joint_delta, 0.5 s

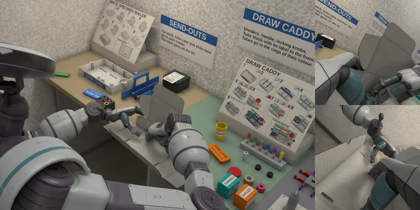R joints 83 29 -72 87 78 -54 -44, 762 44 868, 25 1 -97, 1 100 2, 119, tips 19 -14 152, 28 131 153, 5 129 154. L joints 38 30 -13 90 95 -39 0, 778 165 898, 14 -91 -40, -96 -3 -26, 69, tips 21 -14 153, 30 -104 154, 6 -102 154. Torso joints 486. Base. Camera -224 -779 1963, 63 54 -56, 69 -72 7

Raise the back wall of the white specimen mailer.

R498497496493499499496499t502503501i501497502m500500500 L479438555461589469280498t500499500i501502500m500501500 B500500500
